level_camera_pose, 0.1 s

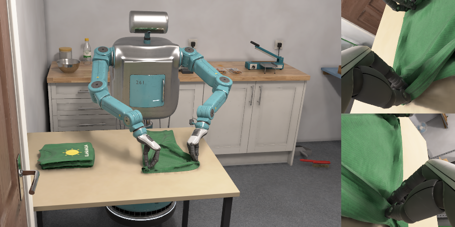R -52 837 1573, -9 96 -27, 95 0 -31, 0, tips 15 35 126, 22 50 126, 4 50 127. L 154 832 1648, 14 98 -15, 55 5 83, 0, tips 15 -37 126, 21 -52 126, 4 -51 126. Base. Camera 856, 2 35 94, 100 -5 0
R487709643491596473595500469000t500500500i500500500m500500500 L538708662514598485555505583000t500500500i500500500m500500500 B500500500

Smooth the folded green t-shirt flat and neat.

Rt502517495i498490496m501494497 L539708662t501483494i499510496m500505498
